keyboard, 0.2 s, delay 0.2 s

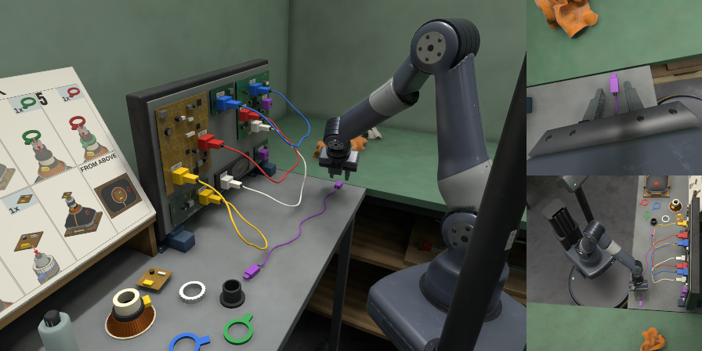R 242 498 1033, 20 81 55, 93 1 -36, 37. Camera 552, 0 44 90, 100 0 0

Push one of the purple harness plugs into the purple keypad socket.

> a1
